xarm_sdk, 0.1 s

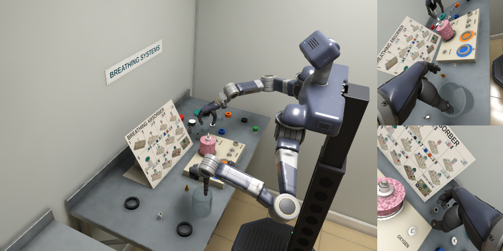R 544 -85 975, 0 1 -100, 96 29 0, 45, tips 15 16 125, 24 76 125, 6 76 125, -10 40 66, -21 39 60. L 377 360 964, 0 0 -100, -64 76 0, 96, tips 15 11 123, 24 -105 124, 6 -105 126, -10 -40 66, -22 -39 60. Base. Camera 23 1275 1928, 35 -75 -56, -90 -44 3
right.set_servo_cartesian([544.0, -84.8, 974.9, -180.0, -0.5, 106.7])
right.set_gripper_position(400)
right.move_thumb(15.4, 15.7, 124.5)
right.move_index(23.8, 75.7, 125.4)
right.move_middle(6.0, 75.9, 125.1)
right.move_ring(-9.8, 40.5, 66.1)
right.move_little(-21.4, 38.6, 59.9)
left.set_servo_cartesian([376.7, 360.0, 963.9, -179.8, 0.2, -139.9])
left.set_gripper_position(850)
left.move_thumb(15.5, 11.1, 123.4)
left.move_index(23.8, -104.7, 124.3)
left.move_middle(6.4, -105.5, 125.6)
left.move_ring(-9.8, -40.3, 65.9)
left.move_little(-21.5, -39.0, 59.7)
base.move(0.0, 0.0, 0.0)

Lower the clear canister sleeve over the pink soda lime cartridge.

right.set_servo_cartesian([567.0, -132.1, 963.3, -179.9, -0.5, 97.8])
right.set_gripper_position(365)
right.move_thumb(15.5, 19.2, 124.5)
right.move_index(23.8, 74.8, 125.3)
right.move_middle(6.0, 73.5, 125.1)
right.move_ring(-9.8, 40.5, 65.4)
right.move_little(-21.1, 38.6, 60.0)
left.set_servo_cartesian([363.3, 380.0, 957.1, -180.1, 0.0, -139.9])
left.move_thumb(15.4, 11.2, 123.6)
left.move_index(23.8, -104.8, 124.3)
left.move_middle(6.7, -105.9, 125.6)
left.move_ring(-9.8, -40.4, 65.4)
left.move_little(-21.4, -39.5, 59.1)
base.move(-0.2, 0.0, 0.0)
